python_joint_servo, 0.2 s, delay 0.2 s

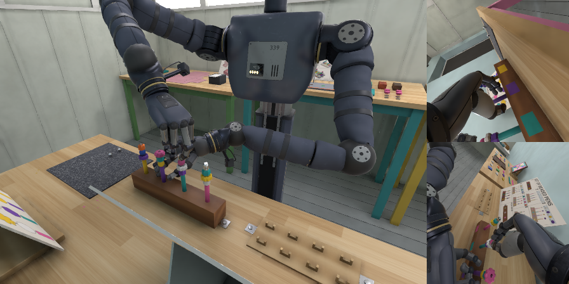R joints 121 36 -132 106 -53 24 153, 517 -73 151, 5 4 -100, 35 93 5, 4, tips 15 36 124, 23 51 125, 6 58 125, -10 42 59, -22 41 53. L joints 39 14 -77 106 -19 -42 -19, 505 -141 65, 96 -12 -26, 12 99 0, 28, tips 15 -25 125, 24 -68 125, 6 -68 125, -10 -40 66, -21 -39 59. Torso joints 710. Base. Camera 885 204 407, -79 -41 -46, -45 89 -3
right.servo_j([2.109, 0.621, -2.308, 1.852, -0.924, 0.422, 2.673])
right.gripper.move(0.004)
right.move_thumb(0.015, 0.036, 0.124)
right.move_index(0.023, 0.051, 0.125)
right.move_middle(0.006, 0.058, 0.125)
right.move_ring(-0.010, 0.042, 0.059)
right.move_little(-0.022, 0.041, 0.053)
left.servo_j([0.677, 0.253, -1.350, 1.849, -0.339, -0.730, -0.334])
left.gripper.move(0.028)
left.move_thumb(0.015, -0.025, 0.125)
left.move_index(0.024, -0.068, 0.125)
left.move_middle(0.006, -0.068, 0.125)
left.move_ring(-0.010, -0.040, 0.066)
left.move_little(-0.021, -0.039, 0.059)
torso.move(0.710)
base.move(0.000, 0.000, 0.000)

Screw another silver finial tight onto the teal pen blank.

right.servo_j([2.103, 0.612, -2.303, 1.842, -0.921, 0.423, 2.673])
right.gripper.move(0.000)
right.move_thumb(0.014, 0.041, 0.123)
right.move_index(0.023, 0.051, 0.124)
right.move_middle(0.006, 0.053, 0.123)
right.move_little(-0.021, 0.041, 0.053)
